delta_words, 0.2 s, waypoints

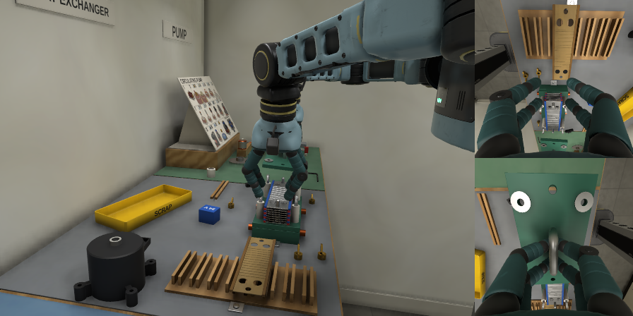R 148 222 976, 0 100 0, 98 0 -20, 0, tips 18 -2 128, 19 1 129, -19 3 130, -19 -5 129. L 75 208 601, 4 98 17, -98 0 19, 37, tips 18 26 131, 19 -26 131, -19 -26 131, -19 27 131. Base. Camera 374, 1 25 97, 100 -3 0

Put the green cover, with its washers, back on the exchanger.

R left 10 near 56 tipaway 0t501521486i500469475m500465470r500533474 L right 0 tipaway 0 open 1t500500500i500499500m500500500r500500500 B500500500
